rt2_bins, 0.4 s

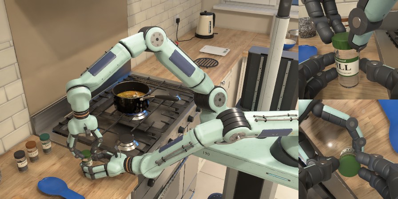R 526 -584 101, -1 0 -100, 79 -62 -1, 30, tips 0 -27 176, 15 22 177, -15 29 178. L 522 -582 38, 20 -96 -21, -98 -21 0, 36, tips 0 29 176, 15 -29 178, -15 -29 178. Camera 1282 134 911, -76 -42 -49, -49 87 0

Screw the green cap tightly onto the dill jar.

0 129 127 128 128 126 39 230 128 128 128 128 128 128 128 128 128 128 128 128 128 128 128 220 128 128 128 128 128 128 128 128 128
